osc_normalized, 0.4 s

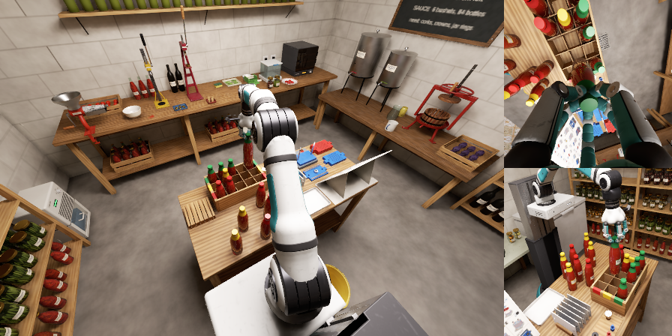R 743 -221 424, 13 -6 -99, 29 -95 9, 21, tips 0 -18 146, 17 -6 146, 11 15 146, -11 15 146, -18 -5 147. Base. Camera 16 147 1010, 61 -33 -72, -47 -88 0

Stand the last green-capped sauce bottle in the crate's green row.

[0.365, 0.113, -0.106, 0.000, 0.000, 0.000, 0.93, 0.000, 0.000, 0.000, 0.000, 0.000, 0.000, 0.000, 0.000, 0.000, 0.000, 0.000, 0.000, 0.000, 0.000, 0.000, 0.000, 0.000, 0.000]
